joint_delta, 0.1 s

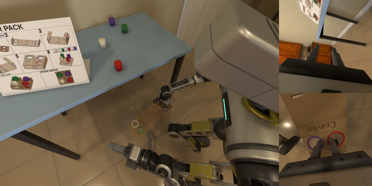R joints -5 37 -28 85 32 -64 145, 285 -311 377, 0 0 -100, 83 -55 0, 28. L joints -4 27 -25 136 -23 -50 133, 457 162 785, 98 -10 -15, -15 1 -99, 41. Torso joints 217. Base. Camera 317 249 1336, 16 -55 -82, -97 -25 -2

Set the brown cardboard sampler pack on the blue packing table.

R502497498491500506497493 L496499500497496506502500 T524 B500500500
